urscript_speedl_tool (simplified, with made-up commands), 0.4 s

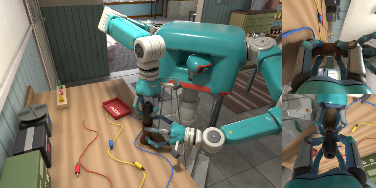R 25 382 506, 0 100 -1, -85 0 -52, 30, tips 0 -20 122, 23 0 123, 0 23 122, -21 0 122. L 34 466 501, -95 7 31, -27 -70 -66, 44, tips 0 29 122, 28 0 123, 0 -28 123, -32 0 122. Base. Camera 521, 0 53 85, 100 -1 0

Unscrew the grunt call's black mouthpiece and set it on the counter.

right: speedl(in_tool([0.001, 0.004, -0.003, 0.00, 0.01, -2.10]), a=5)
right: rq_move(225)
right: set_thumb([0.000, 0.000, 0.000])
right: set_index([-0.004, 0.000, -0.005])
right: set_middle([0.003, -0.005, -0.005])
right: set_ring([0.003, 0.000, -0.005])
left: speedl(in_tool([0.000, 0.000, 0.000, 0.00, 0.00, 0.00]), a=5)
left: rq_move(197)
left: set_thumb([0.000, 0.000, 0.000])
left: set_index([0.000, 0.000, 0.000])
left: set_middle([0.000, 0.000, 0.000])
left: set_ring([0.000, 0.000, 0.000])
set_base([0.000, 0.000, 0.000])
